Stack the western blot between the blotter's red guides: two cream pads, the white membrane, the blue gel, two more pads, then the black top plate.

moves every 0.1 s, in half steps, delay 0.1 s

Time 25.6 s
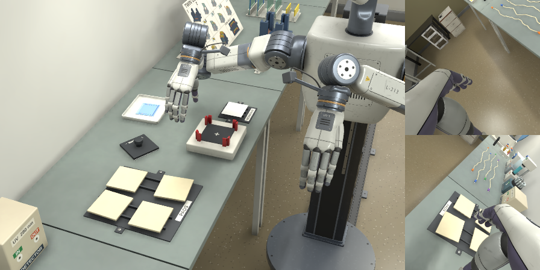C535 R484702567500600500463500407096t515488623i521606624m504606625r487607622l472604602e491709651 L556675462500600500537500593096t515512623i521394624m504394625r487393622l472396602e642660488

hold
R500496500 L500496500
R500488500e500488500 L500488500e500488500
R500474500e500474500 L500474500e500474500
R500460500e500460500 L500462500e500460500
R500450500e498452499 L502450500e500454500
R500444500e495448497 L500444500e498448500
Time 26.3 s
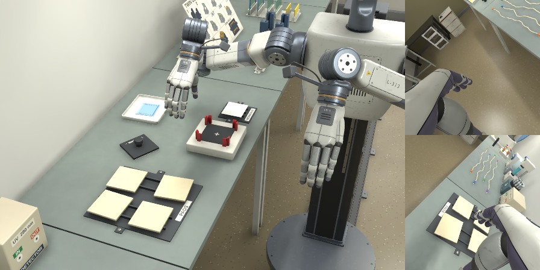C535 R484698567500600500463500407096t515488623i521606624m504606625r487607622l472604602e491704651 L556671462500600500537500593096t515512623i521394624m504394625r487393622l472396602e642656488

R500444500e495448497 L500444500e498448500
R500450500e498452499 L500450500e498450500
R500458500e500456502 L500456500e500456500
R500460500e502458501 L500460500e500458500
R500454500e500454500 L500454500e500456500
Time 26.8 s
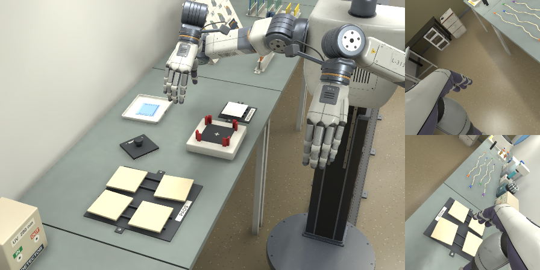C535 R484685567500600500463500407096t515488623i521606624m504606625r487607622l472604602e490692650 L556658462500600500537500593096t515512623i521394624m504394625r487393622l472396602e642644488

R500454500e500454500 L500454500e500454500
R500454500e500454500 L500454500e500454500
R500456500e502456501 L500458500e500456500
R500452500e500452500 L500452500e500452500
R500456500e502456501 L500456500e502454500
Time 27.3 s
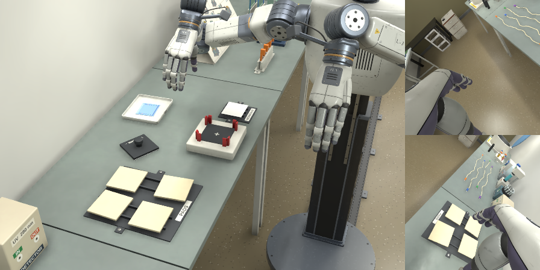C535 R484674567500600500463500407096t515488623i521606624m504606625r487607622l472604602e490681650 L556647462500600500537500593096t515512623i521394624m504394625r487393622l472396602e642633488

R500452500e500452500 L500452500e500452500
R500452500e500452500 L500452500e500452500
R500454500e500454500 L500454500e500454500
R500464500e505460503 L500464500e502458500
R500476500e507472504 L500476500e503470497
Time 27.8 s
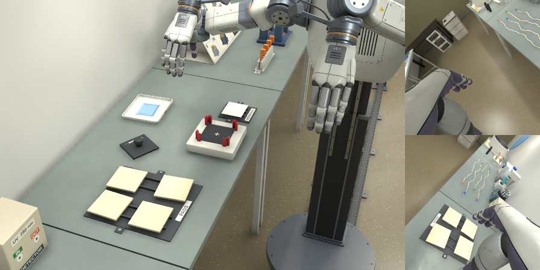C535 R484663567500600500463500407096t515488623i521606624m504606625r487607622l472604602e490670650 L556636462500600500537500593096t515512623i521394624m504394625r487393622l472396602e642621488

hold
hold
hold
hold
hold
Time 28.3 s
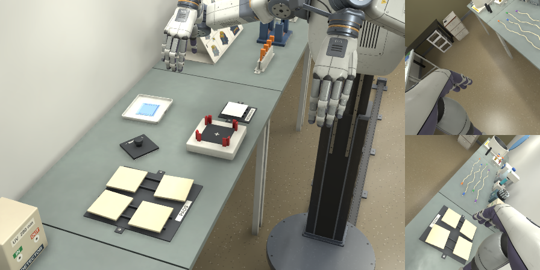C535 R484660567500600500463500407096t515488623i521606624m504606625r487607622l472604602e491667651 L556633462500600500537500593096t515512623i521394624m504394625r487393622l472396602e642618488

hold
B503500495
L500498500 B510500482
B519500464
B529501448
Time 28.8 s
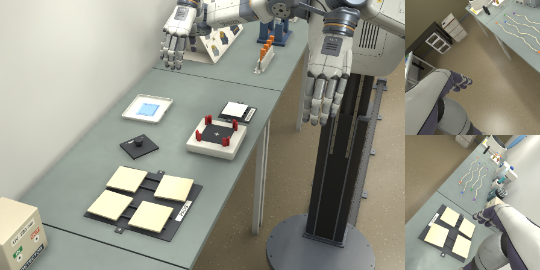C535 R483659570500600500460500408096t515488623i521606624m504606625r487607622l472604602e492666652 L551633463500600500540500592096t515512623i521394624m504394625r487393622l472396602e639618486

B535502436
B539503430
B537505431
B533507438
B526506450
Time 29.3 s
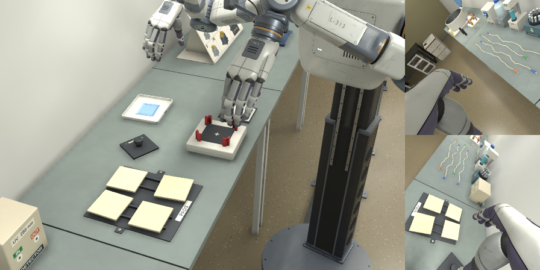C535 R471660583500600500440500420096t515488623i521606624m504606625r487607622l472604602e499667662 L513633463500600500560500580096t515512623i521394624m504394625r487393622l472396602e606618468

B518504466
B508503484
hold
hold
hold
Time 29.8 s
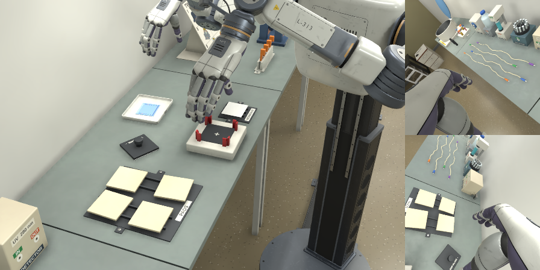C535 R469660589500600500434500425096t515488623i521606624m504606625r487607622l472604602e504666666 L501633466500600500566500575096t515512623i521394624m504394625r487393622l472396602e591618461

hold
hold
hold
hold
hold
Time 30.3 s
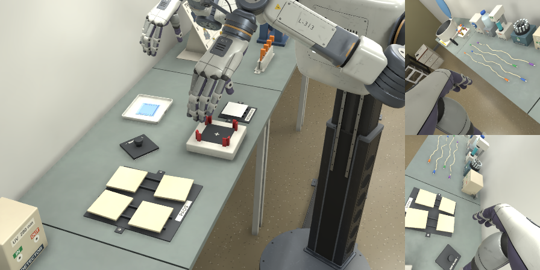C535 R469660589500600500434500425096t515488623i521606624m504606625r487607622l472604602e504666666 L501633466500600500566500575096t515512623i521394624m504394625r487393622l472396602e591618461

hold
hold
hold
Rt500497499i500504498m500501499
Rt499490495i500511494m500508496r500504498l500502499
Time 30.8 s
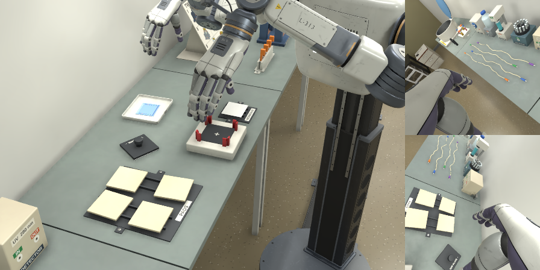C535 R469660589500600500434500425096t515488623i521606624m504606625r487607622l472604602e504666666 L501633466500600500566500575096t515512623i521394624m504394625r487393622l472396602e591618461

Rt499483490i500519487m500516490r500511494l499507495
Rt501480486i500521485m500517488r500519487l499513490
Rt502485488m500516487r500519486l499515487
Rt500492492i500508492m500509492l498515486
Rt498497496m500506495r500507494
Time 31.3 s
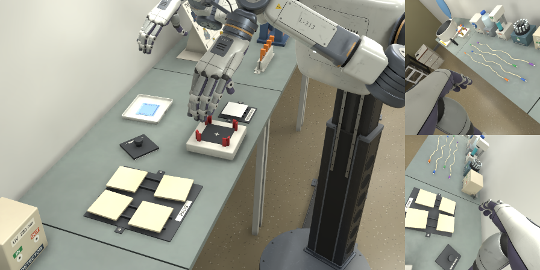C535 R469660589500600500434500425096t516465609i521627609m504627611r487627608l471618591e504666666 L501633466500600500566500575096t515512623i521394624m504394625r487393622l472396602e591618461

hold
Rt500503503i500496504m500496504r500494505l502495506
R501508496t501511509i500488510m500488510r500487510l502489511
R501520487500498500500t501511509l502489510
R504542472500496500500t501510508i500487509m500488509r500489508l500495505
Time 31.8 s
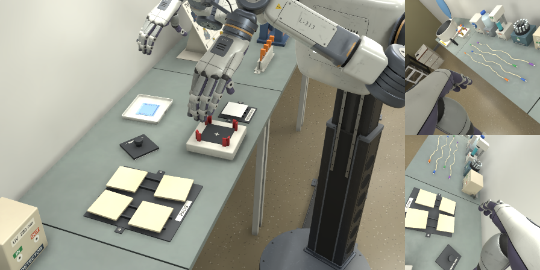C535 R469661589500600500434500425096t514470612i521622614m504623615r487622612l472615595e504666666 L501633466500600500566500575096t515512623i521394624m504394625r487393622l472396602e591618461

R505562460500494500500t501507505i500495504m500495504r500495503l500497502
R507584445500490500500i500495503m500495503r500496503l500499501
R507596437500488500500t500504502
R508604432498484500500t500501500i500496502m500497501
R508606432498482500500t500494497i500499501m500499501e496494501
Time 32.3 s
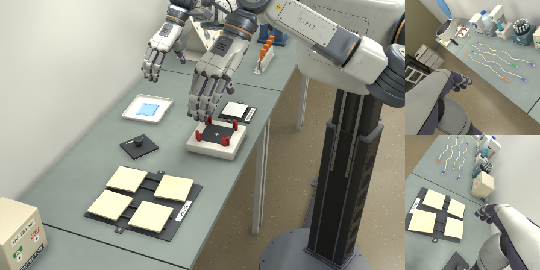C535 R471678577500600501440501420096t515480619i521613620m504613621r487614618l472610598e506668666 L501633466500600500566500575096t515512623i521394624m504394625r487393622l472396602e591618461

R508606432497482503500t500499500i500501500
R508604430497482503500t500508503i500496501m500497501
R508604430497480503500t500504502i500500499m500500499
R506604431498480500500m500501499
R505606433498480500500t500498499i500503499e471526457
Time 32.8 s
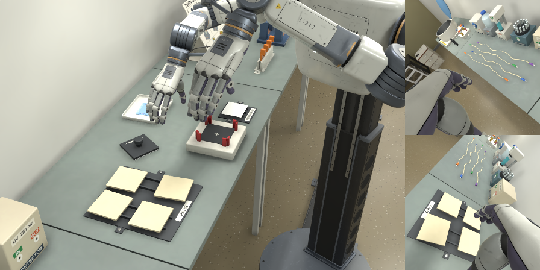C535 R473704561499600499453499412096t515483620i521610621m504611622r487614618l472610598e502666664 L501633466500600500566500575096t515512623i521394624m504394625r487393622l472396602e591618461

R505606433496482501500m500501500
R507608435496482501500
R508610438496482501500
R507612443499484502500
R506612449499486502500
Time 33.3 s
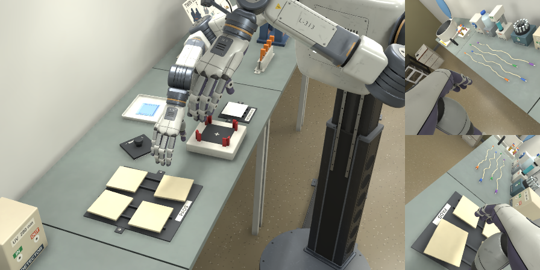C535 R474730546500600497467497406096t515482619i521613620m504613621r487614618l472610598e499678652 L501633466500600500566500575096t515512623i521394624m504394625r487393622l472396602e591617461

R505604460498488500500
R502592473498492500500
R501570485
R501546494
R502522500
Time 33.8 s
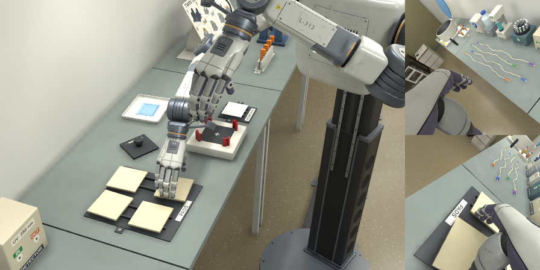C535 R475752538499600497474497403096t515482619i521613620m504613621r487614618l472610598e503691641 L501633466500600500566500575096t515512623i521394624m504394625r487393622l472396602e591617461

hold
hold
hold
R498508500500498500500t500503502i500496503m500496503r500495503l500493505
R499518502t500511505i500489505m500488504r500487504l500486508
R500524502t500511505i500487505m500488504r500487503
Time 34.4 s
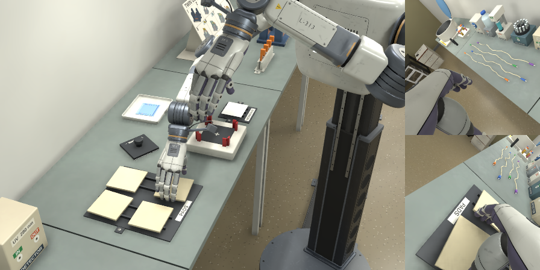C535 R475754538499600497474497403096t515482620i521612621m504613622r487613619l472609599e504692641 L501633466500600500566500575096t515512623i521394624m504394625r487393622l472396602e591618461

R502522500t500511503i500487502m500488501r500489501
R500514500t500501500i500494501m500489500l500499501
Rt500503501i500497501m500501500r500499500
Rt500509503i500497502m500502501r500498500
Rt500514504i500495502m500502501
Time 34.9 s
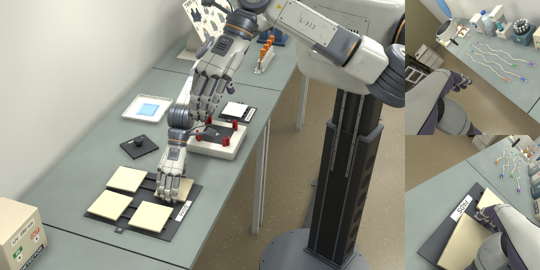C535 R475757538499600496475496403096t515486622i521600625m504600625r487600621l472598606e504693640 L501633466500600500566500575096t515512623i521394624m504394625r487393622l472396602e591617461

Rm500498500r500499500
Rr500498501
Rt500512503
R500504500
R500494500r500498500
R500482500
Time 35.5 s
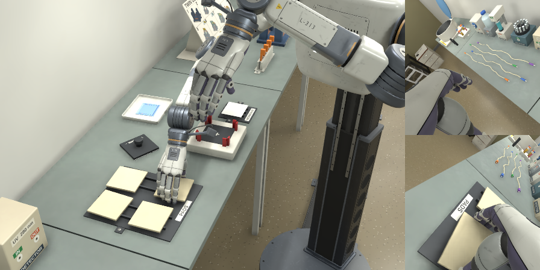C535 R475757538499600497475497403096t515488623i521602625m504601625r487601621l472597606e504693640 L501633466500600500566500575096t515512623i521394624m504394625r487393622l472396602e591618461

R500456502
R504432507
R514416525500502500500
R525416545
R538430571500504500500e505436581
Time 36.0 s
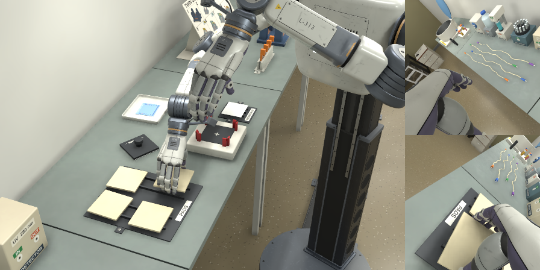C535 R476746540499600497474497403096t516489623i521602625m504602625r487601621l472597606e502688644 L501633466500600500566500575096t515512623i521394624m504394625r487393622l472396602e591617461

R548450587e516426591
R553472594500504498500e524420591
R551484593500504498500e519408582
R550494589e543430576
R552500590502504500500e581464573
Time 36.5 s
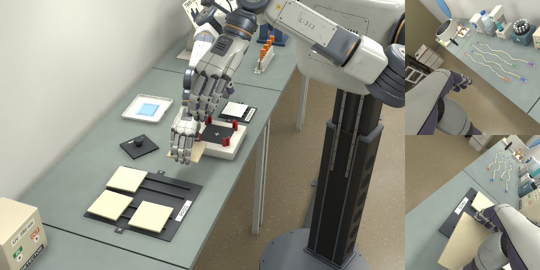C535 R487735560499600496471496404096t516489623i521602625m504602625r487601621l472597606e505670665 L501633466500600500566500575096t515512623i521394624m504394625r487393622l472396602e591618461

R554502596e606474573
R555502602502506500500e622468574
R553502600e630468562
R549506595502504500500t499511502r501497501e655490545
R545508586502504500500e682520520
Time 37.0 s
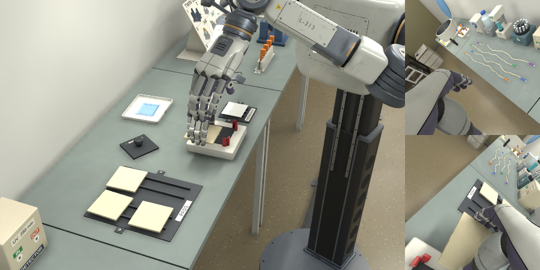C535 R500734582499600496468496405096t516489623i521602625m504602625r487601621l472597606e530661682 L501633466500600500566500575096t515512623i521394624m504394625r487393622l472396602e591618461

R543510578e696540494
R539514567e677542474
R528518549e621530471
R517518529500500500500e563514481
Re523506492
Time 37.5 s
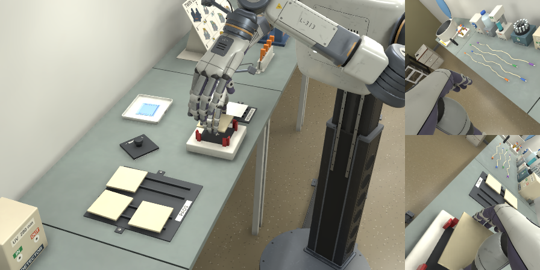C535 R509737600499600496466496406096t515489623i521602625m504602625r488601621l472597606e570668681 L502633466500600500566500575096t515512623i521394624m504394625r487393622l472396602e591617461

R501506504
hold
hold
hold
R502506500502500501500e509508494
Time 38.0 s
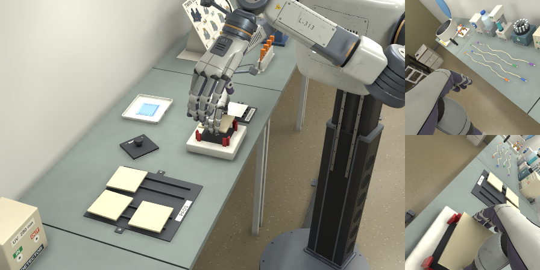C535 R510738602499600496466496406096t515489623i521602625m504602625r488601621l472597606e574668680 L501633466500600500566500575096t515512623i521394624m504394625r487393622l472396602e591618461

R502512501e519518485
R502524501e529532475
R502532501500502500500e531540468
R502538500e532544463
R500538500i500494502m500497501r499498501e530544460
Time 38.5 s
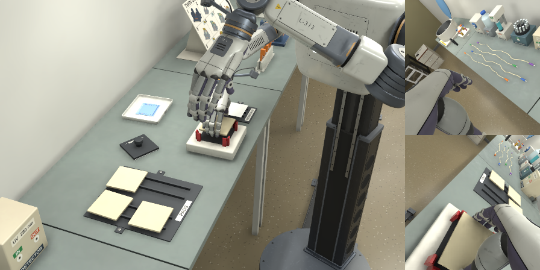C535 R510743602499600497466497406096t515489623i521602625m504602625r488601621l472597606e578673676 L501633466500600500566500575096t515512623i521394624m504394625r487393622l472396602e591618461

R500532500e523536466
R500522500e518526473
R500512500e509514486
Rt501511503r500499500e503506495
hold
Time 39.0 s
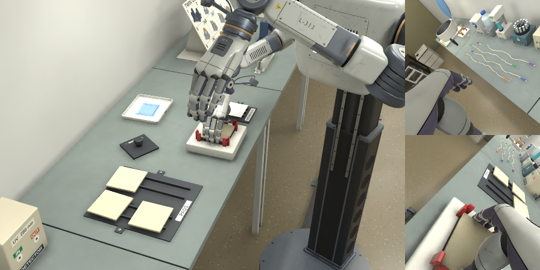C535 R510749602499600497465497406096t515489623i521602625m504601626r487601622l472597606e583681669 L501633466500600500566500575096t515512623i521394624m504394625r487393622l472396602e591617461

hold
hold
R500498500t500506502i500497501m500499500r500499500
Rt499500500i500499500m500499500r500500501
R500498500t500498499i500502499m500502500r500502500l500502499
R500496500t500497499i500504498m500505499r500505500l500504498
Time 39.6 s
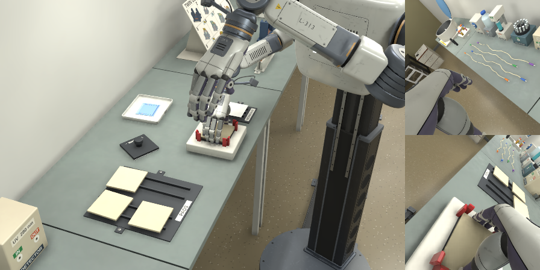C535 R510749602499600497465497406096t515487623i521603625m504601626r487601622l472597606e583681669 L501633466500600500566500575096t515512623i521394624m504394625r487393622l472396602e591618461

R500486500t500492496i500512494m500511496r500511496l500512493
R500474500t500491495i500514493
R497454495t500495497i500510495
R492440485t501499499i500507496l500503497
R478444460t502501501
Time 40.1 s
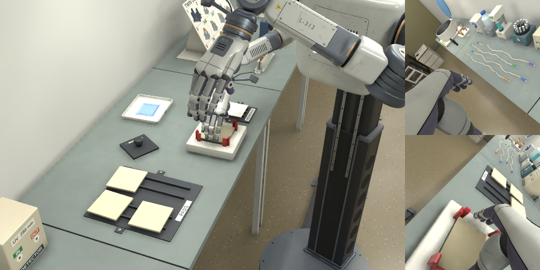C535 R510744602499600497465497406096t515478618i521610623m504612622r487612619l472609599e583680670 L501633466500600500566500575096t515512623i521394624m504394625r487393622l472396602e591618461

R466458434e446554480
R452474409t501501500i501505497l499503497e421580461
R444484396t498502500e405588447
R441494393t498501500e396586436
R441498393e396578426
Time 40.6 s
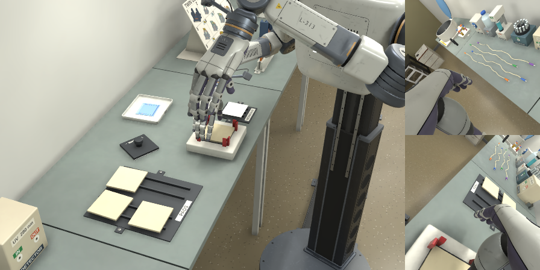C535 R502735585499600497465497406096t517481619i521611622m504612622r487613618l472608600e569692665 L501633466500600500566500575096t515512623i521394624m504394625r487393622l472396602e591617461

R441498391e400568417
R441498393e405558412
R443498392e410548406
R443500392e416538405
R443498390e421528402
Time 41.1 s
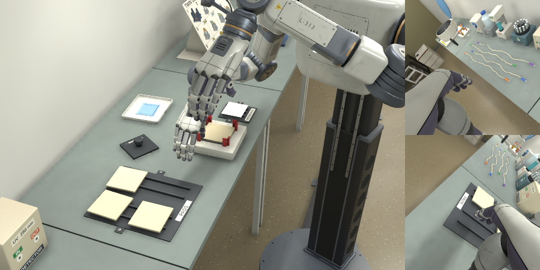C535 R488735559499600498465498406096t515481619i521611622m504612622r487613618l472608599e544708644 L501633466500600500566500575096t515512623i521394624m504394625r487393622l472396602e591618461

R443500390e426520398
R443500390498498500500e434512396
R443500392e440504397
R441506391e444498396
R443514392e451492399
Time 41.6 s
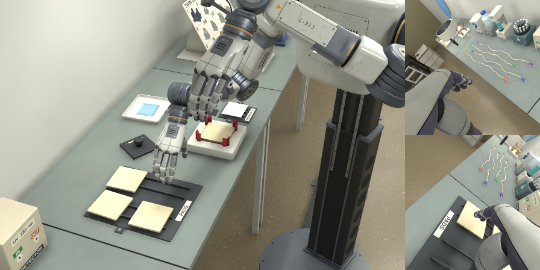C535 R474735533499600497466497406096t515481619i521611622m504612622r487613618l472608599e527713620 L501633466500600500566500575096t515512623i521394624m504394625r487393622l472396602e591617461

R447532398e461490406
R452548409
R463566433
R478572458
R491562481
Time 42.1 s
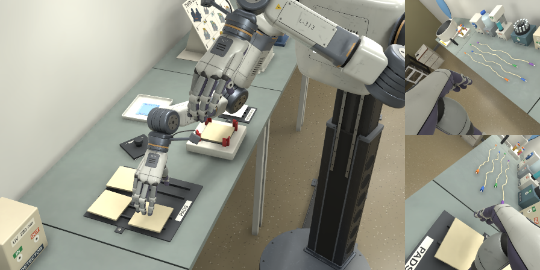C535 R461743510499600498466498406096t515481619i521611622m504612622r487613618l472608599e517710598 L501633466500600500566500575096t515512623i521394624m504394625r487393622l472396602e591618461

R497544497
R500522500
hold
hold
R500500502
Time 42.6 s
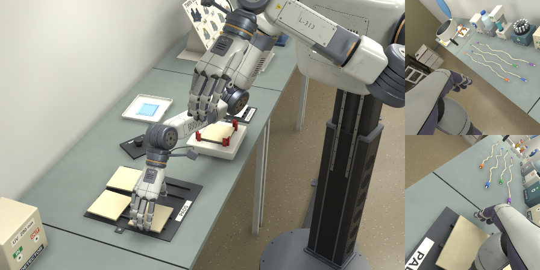C535 R460753508499600497466497406096t515481619i521611622m504612622r487613618l472608599e518710596 L501633466500600500566500575096t515512623i521394624m504394625r487393622l472396602e591618461

hold
R498506500t500512505i500483503m500488503r500488503l500487507
R498514499
R498524499t500511504i500486502m500489502
R498528499t500509501i500495500m500493501r500492501l500498501
R500526500t500496499m500494501
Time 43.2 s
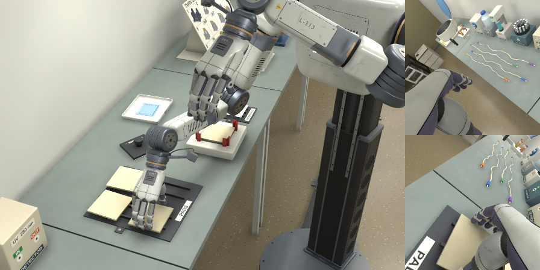C535 R460755507499600497466497406093t515491624i521595625m504601625r487602621l473593608e518710595 L501633466500600500566500575096t515512623i521394624m504394625r487393622l472396602e591618461

Rm500499501r500491500l499500500
R500512502t500501500i500494501m500499500
Rt500507502i500493501m500499500
Rm500498500r500498500l500499500
Rt500509503i500489501m500494500r500495500l500496501
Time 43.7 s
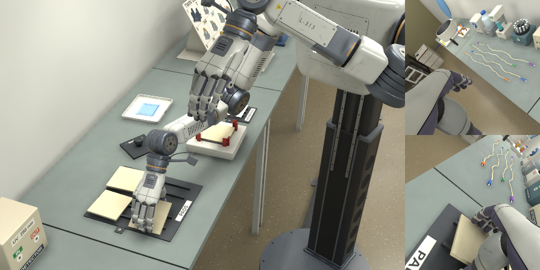C535 R460757507498600496466496406092t515489623i521595625m504598625r487592621l472592608e518710595 L501633466500600500566500575096t515512623i521394624m504394625r487393622l472396602e591618461

Rt500510503
Rt500512503i500488501m500494500
R500504502t500513503
R500494502
R500474502
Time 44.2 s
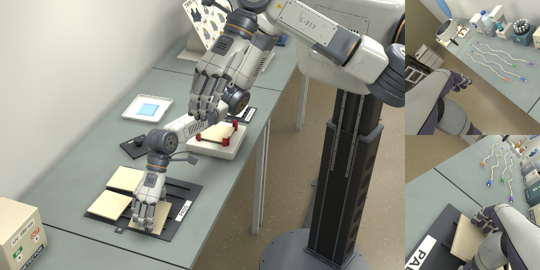C535 R460756507498600496466495406088t516492624i521593625m504596625r487588621l472589609e518710596 L502633466500600500566500575096t515512623i521394624m504394625r487393622l472396602e591618461

R501450504t500508502i500491500m500497500r500498500l500499500
R508426517t500502501i500495500r500497500l500498500
R519414537t500501500i500504500m500498500r500506500l500506498
R533422562t500502500i500505500e514508552
R534446564t500495498i500509500m500502500
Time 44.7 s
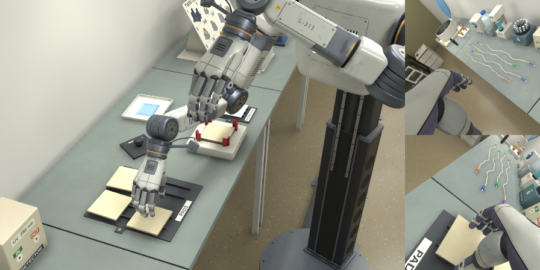C535 R461744510498600497466497406070t515502627i521583626m504591625r487586621l472588609e517710599 L501633466500600500566500575096t515512623i521394624m504394625r487393622l472396602e591618461

R522476542
Rt499495498
Rt500500499
Rt500503499
R500500500t500499500i500501500
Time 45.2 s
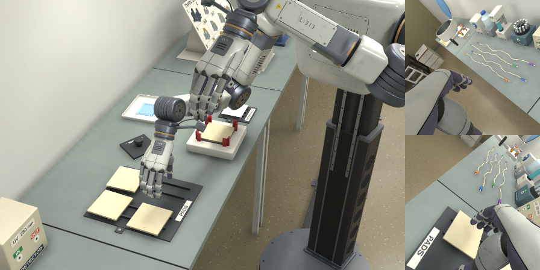C535 R466737519499600497466497406079t515498625i521592626m504592625r487592621l472594607e520711606 L501633466500600500566500575096t515512623i521394624m504394625r487393622l472396602e591617461

R499504496t500496500i500504499m500503500r500504500l500503499
R495510487t500489498i500511498m500511499r500512499l500509496
R484526469500502500500t500485496i500517496m500518497r500515497l500513493
R476542450500504500500t500486495i500516495m500517496r500515497l501509495
R472556441500506500500r500511498
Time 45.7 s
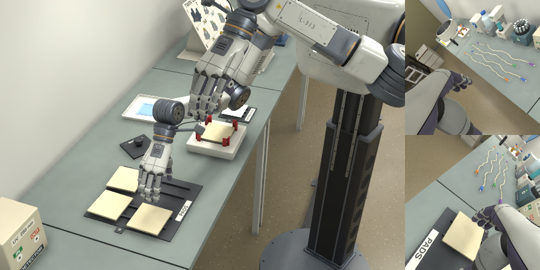C535 R465739516499600497466497406096t515490623i521603624m504602624r487603620l472603603e519711604 L501633466500600500566500575096t515512623i521394624m504394625r487393622l472396602e591617461

R472560441500506500500m500504499r500506499l500504497
R479554456500506500500
R488540476l499503498
R496524493l499502498
hold
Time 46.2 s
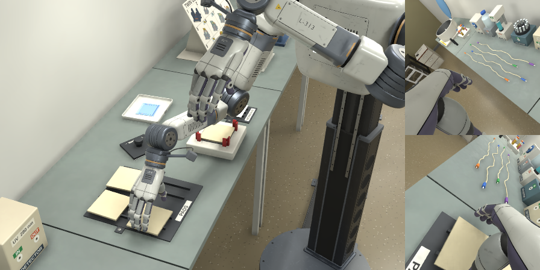C535 R459752505499600498462497408096t515481619i521612620m504613622r487613618l473607601e518709593 L501633466500600500566500575096t515512623i521394624m504394625r487393622l472396602e591617461

Rl499503498
hold
hold
R500512500498500500500t500506504i500494504m500492504r500491503l500490506
R498522500t500512505i500490505m500488503r500488503l501486508
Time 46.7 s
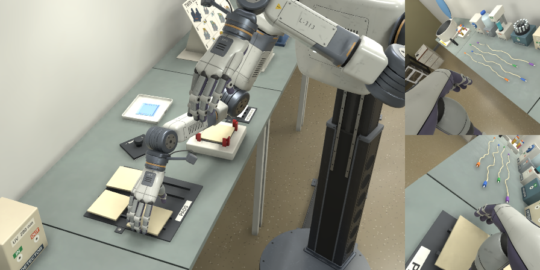C535 R459753505499600497462497408096t515481619i521612620m504613622r487613618l472610598e518709593 L501633466500600500566500575096t515512623i521394624m504394625r487393622l472396602e591617461

R500528502t500512505i500488505m500488503r500489503l501488507
R500522500t500512502i500488502m500490500r500489501
R502514500t500497499m500499501r500494500l500499500
R500512500500500500500t500502501i500498501m500499501r500499500
R500508502t500508503i500498502m500499501r500498501
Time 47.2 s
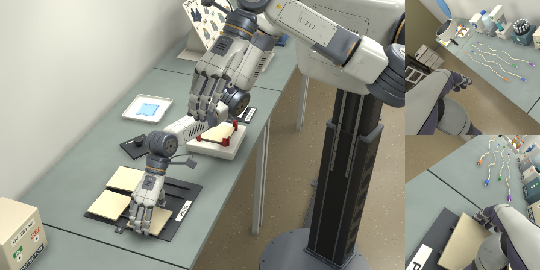C535 R459757505499600496462496408096t515488623i521600625m504601625r487600621l472597606e518710593 L501633466500600500566500575096t515512623i521394624m504394625r487393622l472396602e591617461

Rt500515504i500496502m500497500
Rr500499500l499503499
Rt500513503
Rt500512503
hold
